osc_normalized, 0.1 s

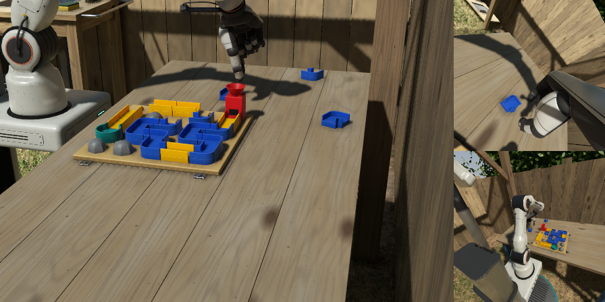R 579 190 89, 17 2 -99, -17 99 -1, 29, tips 21 32 176, 21 102 178, 9 61 105, -14 57 93, -31 56 84. Base. Camera 971 -1283 545, -26 87 -42, 96 28 -1

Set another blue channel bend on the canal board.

[0.089, 0.149, 0.003, 0.006, -0.041, 0.031, 0.58, 0.000, 0.000, 0.000, 0.000, 0.000, 0.000, 0.000, 0.000, 0.000, 0.000, 0.000, 0.000, 0.000, 0.000, 0.000, 0.000, 0.000, 0.000]
